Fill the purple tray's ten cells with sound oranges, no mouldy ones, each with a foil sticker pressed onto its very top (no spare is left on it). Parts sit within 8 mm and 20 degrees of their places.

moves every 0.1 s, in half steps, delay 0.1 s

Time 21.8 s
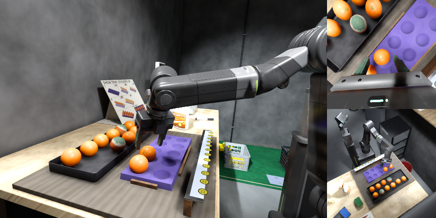C511 R492557391482593533588500547070e591481354

R452476571
R445494582
R446496583
R447498581
R449502578
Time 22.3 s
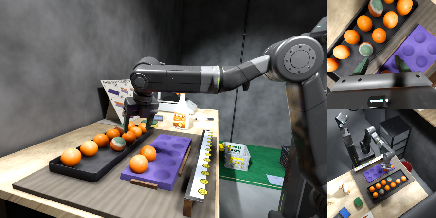C511 R479552411483593533588500547076e577487360

R460510563
R474516543
R486510520
hold
hold
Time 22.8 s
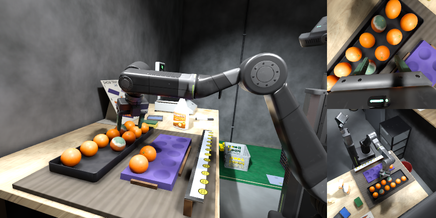C511 R470554424482593533588500547076e566496368

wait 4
R501500498
hold
hold
hold
R501514503
R500532509500502500500
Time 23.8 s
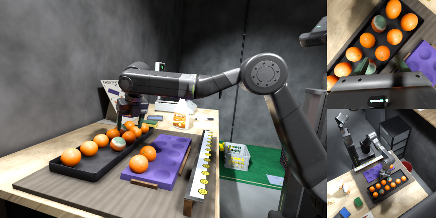C511 R470555424482593533588500547076e566496368

R500544515
R497546516
R498540514
R497528512500500500477
R499518506
